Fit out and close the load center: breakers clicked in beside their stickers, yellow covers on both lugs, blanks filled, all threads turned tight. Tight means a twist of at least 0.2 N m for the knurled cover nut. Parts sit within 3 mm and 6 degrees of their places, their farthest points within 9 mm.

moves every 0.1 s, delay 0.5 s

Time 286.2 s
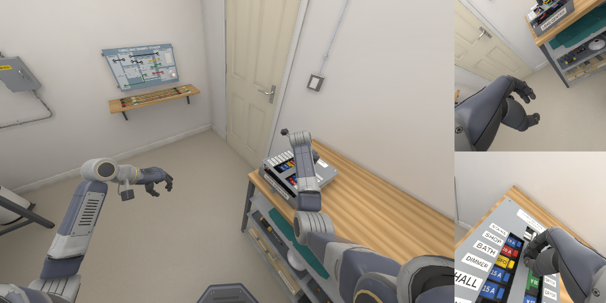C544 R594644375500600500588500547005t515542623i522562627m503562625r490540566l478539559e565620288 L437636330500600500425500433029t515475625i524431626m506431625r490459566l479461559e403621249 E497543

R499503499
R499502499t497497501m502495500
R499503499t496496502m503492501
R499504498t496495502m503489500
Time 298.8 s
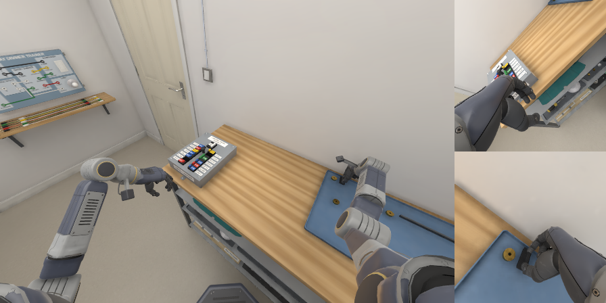C544 R655663367500600500558500582011t515529624i516566625m506543570r490540562l479540556e592611284 L437636331500600500425500433029t515475625i524431626m506431625r490459566l479461559e403621249 E497543

R493475490500508500500m500500497r500501498l500501498
R487481483500515500500
R482490477500520500500
R480498473500524500500m500501499r499501499l500501499
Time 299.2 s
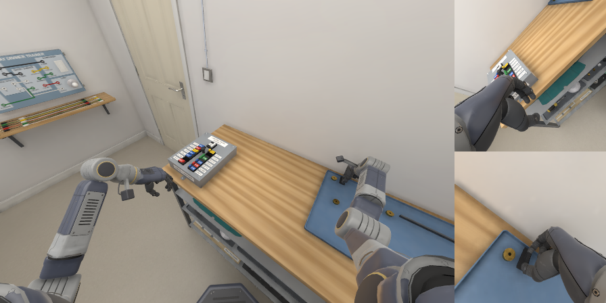C544 R655662367500600500558500582011t515529624i515566625m506544567r490540559l479540554e592611284 L437636331500600500425500433029t515475625i524431626m506431625r490459566l479461559e403621249 E497543

R480500473500525500500
R482500475500522500500
R486500480499517500500r500502499
R492500487499511500500
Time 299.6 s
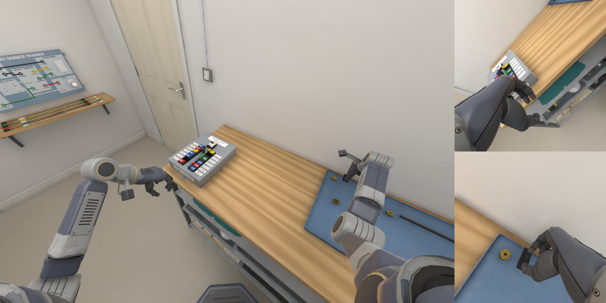C544 R651653362500600500570500571011t515529624i515566625m506544564r490541557l478541552e586618280 L437636331500600500425500433029t515475625i524431626m506431625r490459566l479461559e403621249 E497543

R497500494
R499500498500501501500
hold
hold
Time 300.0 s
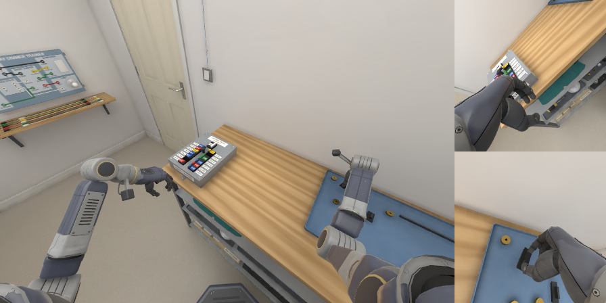C544 R643653351500600501590499544011t515529624i515566625m506544563r490542556l478542551e578625275 L437636331500600500425500433029t515475625i524431626m506431625r490459566l479461559e403621249 E497543

R500507499
R500514499
R500519499
R500519499
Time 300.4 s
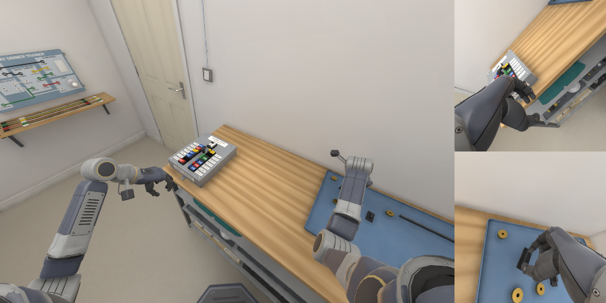C544 R642653349500600500593500537011t515529624i515566625m506544563r490543556l478542551e578626275 L437636331500600500425500433029t515475625i524431626m506431625r490459566l479461559e403621249 E497543

R500515499
R499510499
R499505499
hold
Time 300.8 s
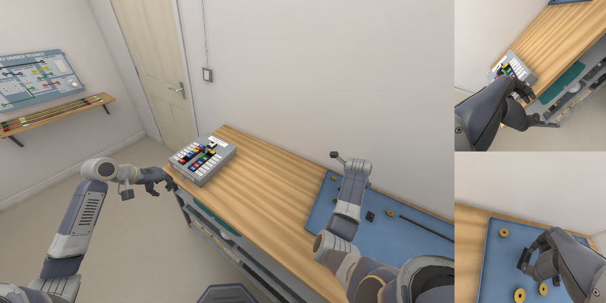C544 R642657349500600500593500538011t515529624i515566625m506544563r490543556l478542551e577626274 L437636331500600500425500433029t515475625i524431626m506431625r490459566l479461559e403621249 E497543

hold
Rt501510498i502491498 L489500501500499500500t500495500i500507500m500505500
Rt500499500i500499500 L477500503500498500500
Rt500498500i500501500 L464499506500497500500t500495500m500505500
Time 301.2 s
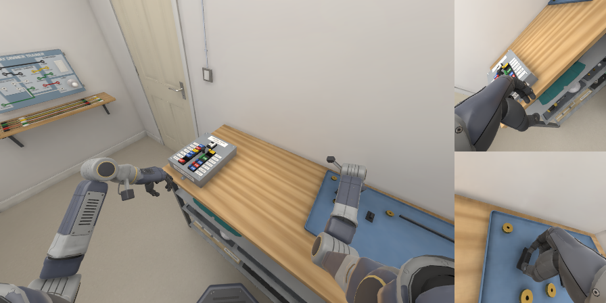C544 R642663349500600500593500538011t515529624i515566625m506544563r490543556l478542551e576627273 L437636331500600500425500433029t515475625i524431626m506431625r490459566l479461559e403621249 E497543

Rt500497500i500503500 L454499508500496500500t501488497i499507498m500505498r500500499l500500499
Rt500497500i500504500 L449499508500495500500t500499500i500500499m500501500r500501500l500500501
Rt500497500i500504500 L449499508500495500500i500499500l500500501e486486501
Rt500497500 L449499508501495500500l500500501e485484503
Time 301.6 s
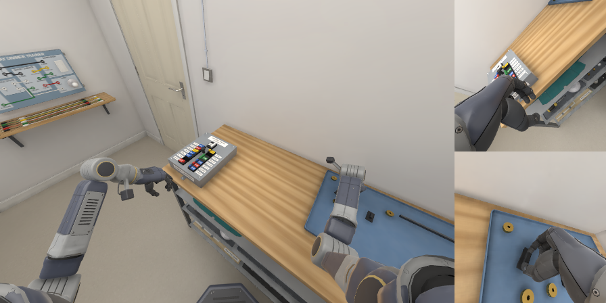C544 R642663349500600500593500538012t515528624i515566625m506544563r490543556l478542551e576627273 L433636331500600500426500433024t515473625i524434626m506434625r490459566l479461559e402620249 E497543

R500498499i500502500 L449499508501495500500
R500488499i500502500 L450500508500495500500r500499500
R501476500t500498500i499500500m500499503r500498502l500499502 L450500509500496501500
R501463500i500499500m500500506r500499504l500499503 L450499508500496501500
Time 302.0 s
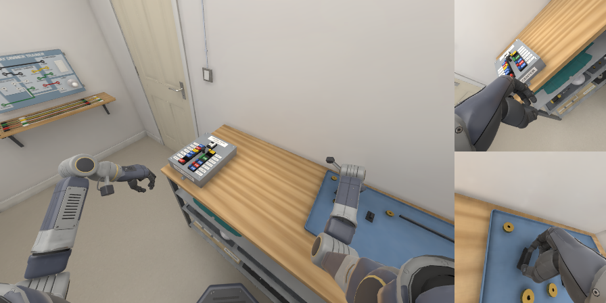C544 R642663349500600500593500538017t515525624i515570625m506544563r490543556l478542551e576627273 L414636335500600500430500428012t515466624i524440625m506438625r490460566l479461560e397615249 E497543

R500454499i500499500m500500507r500498507l501498506 L453499507500495501500
R500451499499494500500i501500500m500500506l501499503 L464499506
R500455499499487500500m500500505r500499503 L476499504501498500500
R501470498500480500500m500499504r500500502l500500502 L489499501
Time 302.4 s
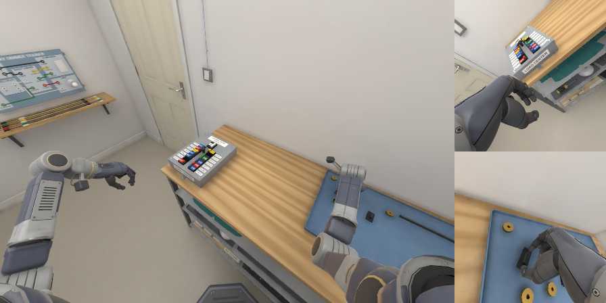C544 R642660349500600500593500538021t515523624i515573625m506544563r490543556l478542551e577627274 L391636339501600500436500423017t515469624i524438626m506437625r490460566l478461560e392608252 E497543

R501487498500473500500m500500502r500500502 L497499499500499501500
R501496499500470500500m500500502
R501499499500470500500r500500502l500500502
R500500499500470501500e514497493
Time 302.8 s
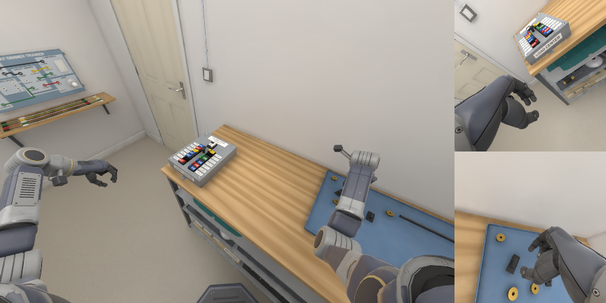C544 R642641349500600500590500543021t515521624i515572625m506544571r490541562l478540556e581623278 L374636342500600500440500420017t515469624i524438626m506437625r490460566l478461560e389601258 E497543

R500500499500470501500
R500500498501470500500r500499501l501499501
R500500498501470500500
R500500498500470500500
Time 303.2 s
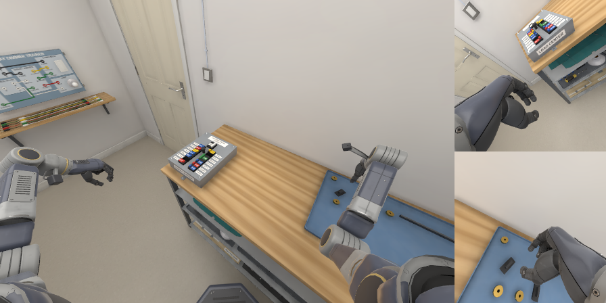C544 R642635349500600499566500575021t515521624i515572625m506543574r490541564l478540558e584622276 L371635342500600500441500419017t515469624i524438626m506437625r490460566l478461560e389600258 E497543

R500499499500470500500
R500500499500470500500
R500500499500472500500
R500499498500478500500
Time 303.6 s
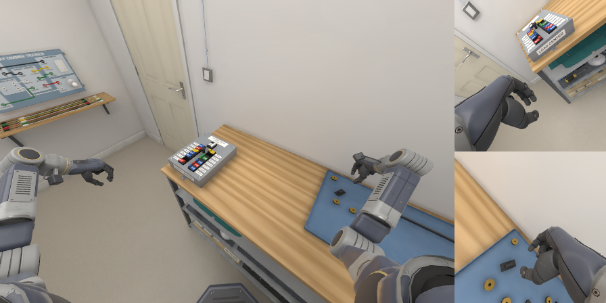C544 R642635349500600500527500596021t515521624i515572625m506543574r490540566l479539559e591619275 L371635342500600500441500419017t515469624i524438626m506437625r490460566l478461560e389600258 E497543

R500499498500485500500
R500499499500492500500
hold
hold
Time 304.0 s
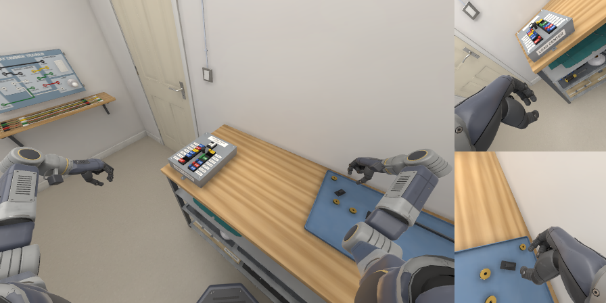C544 R642635349500600500482500598021t515521624i515572625m506544574r490540566l479539560e598612277 L371635342500600500441500419017t515469624i524438626m506437625r490460566l478461560e389600258 E497543

hold
Rt500499501i500502501
Rt500492501i501510502m499501511
Rt500480502i504521502m498510532
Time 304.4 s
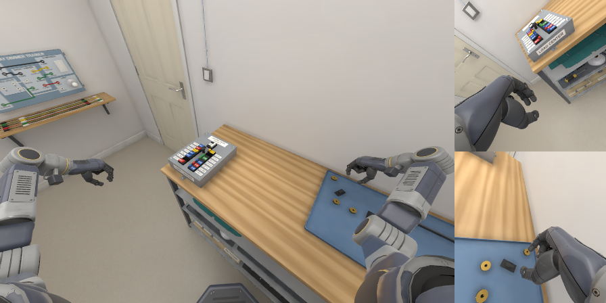C544 R641635349500600500463500593021t515521624i515572625m506544574r490540566l479539560e601609278 L371635342500600500441500419017t515469624i524438626m506437625r490460566l478461560e389600258 E497543

Rt501472499i504525500m498537547
Rt501474497i506523497m500558539
Ri505514497m502549519
Rm502531503
Rm501512499
hold
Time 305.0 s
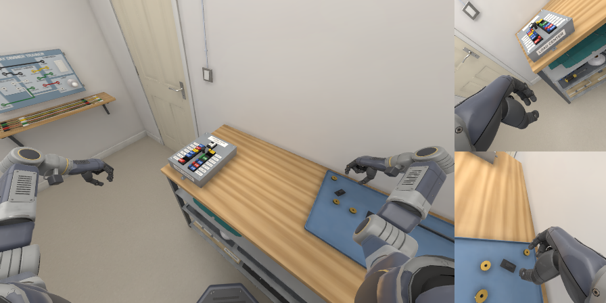C544 R641635349500600500463500593043t514508626i517587627m505546596r490540566l479539560e601609278 L371635342500600500441500419017t515469624i524438626m506437625r490460566l478461560e389600258 E497543

Rt500508501i501497501m500496500
Rt500517501i500488501m500488500
Rt500516501m500488500
Rt499514500i500489500m500488500
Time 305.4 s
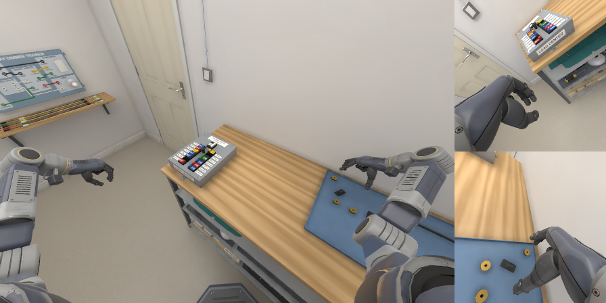C544 R641635349500600500463500593096t515488623i523605624m506603625r490540566l479539560e601609278 L371635342500600500441500419017t515469624i524438626m506437625r490460566l478461560e389600258 E497543

Rt499514500i500490500m500488500
Rt500515500i500488500m500488500
Rt500515500i500489500m500488500
Rt500511500i500489500m500488500
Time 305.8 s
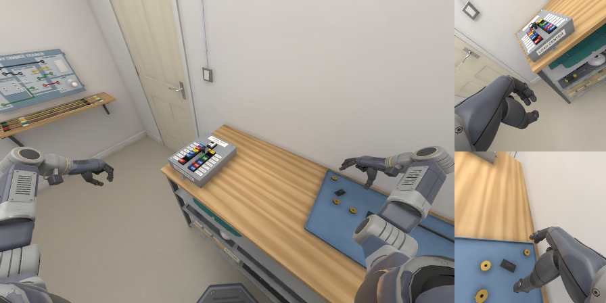C544 R641635349500600500463500593083t516499624i523598626m506598625r490540566l479539560e601609278 L371635342500600500441500419017t515469624i524438626m506437625r490460566l478461560e389600258 E497543

Rt500509500i500488500m500488500
Rt500508500i500488500m500488500
Rt500507500i500487500m500489500
Rt500501499i500498499m500498499
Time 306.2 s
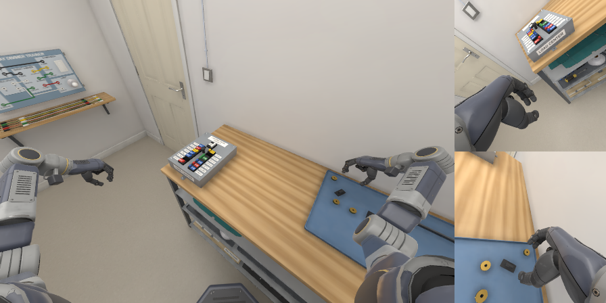C544 R641635349500600500463500593052t515516624i523584626m506583625r490540566l479539560e601609278 L371635342500600500441500419017t515469624i524438626m506437625r490460566l478461560e389600258 E497543

Rt501509498i500495499m500496499r500501498l500500498
Rt501500500m500499500r500501500l500501500
Rt501507498i500493499m500495499r500500499l500500499
Rt501511497i499492499m500493498r500500497l500500498
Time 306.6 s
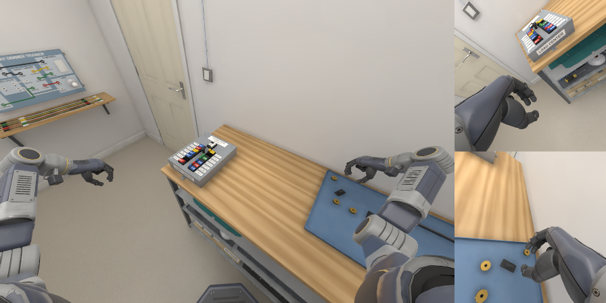C544 R641635349500600500463500593027t515527624i523570626m506568625r490540566l479539560e601609278 L371635342500600500441500419017t515469624i524438626m506437625r490460566l478461560e389600258 E497543

Rt500499500i500501500m501500500r500499500l500500501
Rt500503500i499500500m500498500r500500499l501500500
R500505498t499492503i501503501m500503502r500500502l500500502
R499515498t500502500i500497500m500498500r500501500l500500499
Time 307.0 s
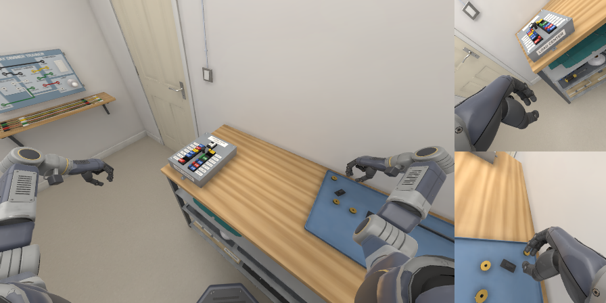C544 R641635349500600500463500593016t516533623i523564625m506564625r490541565l479539559e601609278 L371635342500600500441500419017t515469624i524438626m506437625r490460566l478461560e389600258 E497543

R500528499t499495502i501501501m500502501r500500502l500500501
R500539499501499500500r500500501
R500543499
R500542498500499500500t500498500
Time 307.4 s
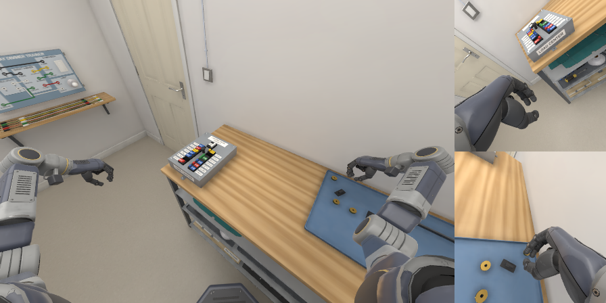C544 R641635349500600500463500593010t516537623i523561624m506561624r490540564l479539559e601609278 L371635342500600500441500419017t515469624i524438626m506437625r490460566l478461560e389600258 E497543

R500534499
R500524499
R499512499
R499504499
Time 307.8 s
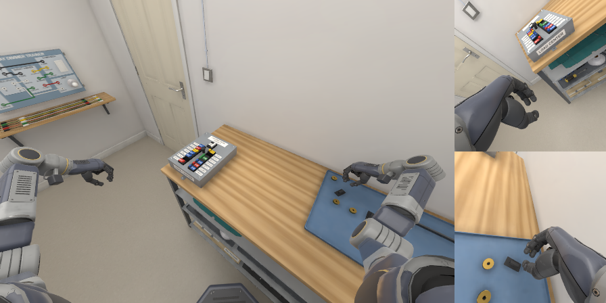C544 R641649349500600500463500593015t515532625i524562625m506562625r490540566l479539559e598613276 L371635342500600500441500419017t515469624i524438626m506437625r490460566l478461560e389600258 E497543

hold
hold
Rt500505500i500495500m500495500
hold
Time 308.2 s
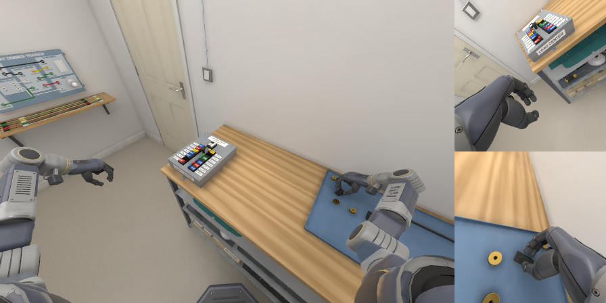C544 R641663349500600500462500592016t515531624i524562625m506563625r490540566l479539560e598614275 L371635342500600500441500419017t515469624i524438626m506437625r490460566l478461560e389600258 E497543

Rt500505500i500494500m500495500
Rt500505500i500494500m500495500
Ri500494500m500495500
Rt500501500i500498500m500499500
Rt501506497i499497498m500498498r500500499l500500499
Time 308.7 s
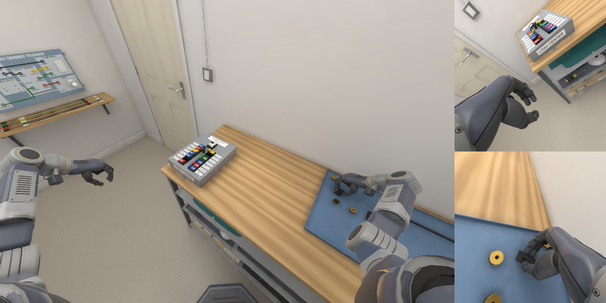C544 R641663349500600500462500592012t515533624i524560626m506561625r490540566l479539560e598614275 L371635342500600500441500419017t515469624i524438626m506437625r490460566l478461560e389600258 E497543

Rt501512495i498496497m500496497r500500497l500500497
R500498499t502515495i498494497m499494497l501500497
R500490499t501513496r500500497
R500479499r500500497l501501498
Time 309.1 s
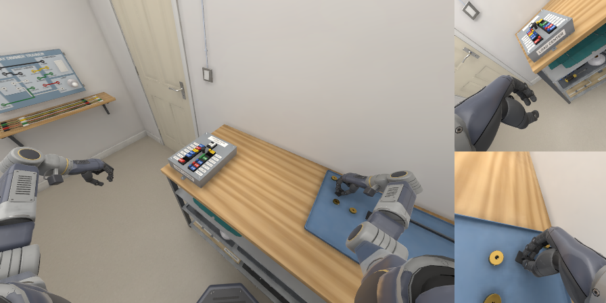C544 R641663349500600500462500593005t515535625i524555626m506556626r490540566l479539560e598614275 L371635342500600500441500419017t515469624i524438626m506437625r490460566l478461560e389600258 E497543

R500466499l500500498
R499456499r500500497l500500498
R495451500r500500497l500500498
R487453502500499501500
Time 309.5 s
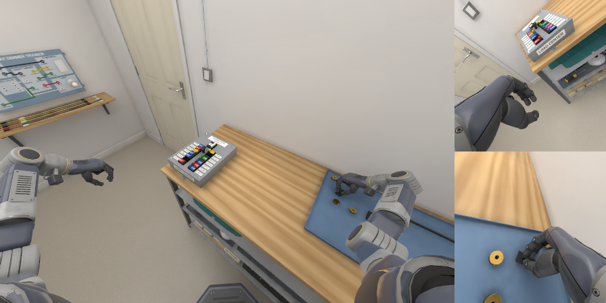C544 R641662349500600500462500593003t515537624i524556625m506556625r490540563l479539557e598614275 L371635342500600500441500419017t515469624i524438626m506437625r490460566l478461560e389600258 E497543

R471467506500497501500r500501497l500501498
R458481509500495500500
R450492510500494500500
R448497511500495500500r499501499l500501499
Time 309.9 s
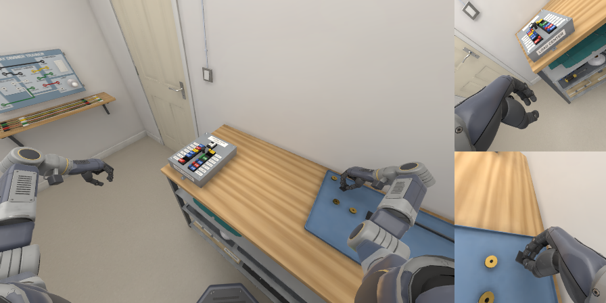C544 R641647349500600500462500593003t515537624i524556625m506556625r490540560l479539555e599612277 L371635342500600500441500419017t515469624i524438626m506437625r490460566l478461560e389600258 E497543

R448500511500495501500
R449500511500495501500
R449500511500494500500m500494497r500501499l500501499
R449500511500494500500
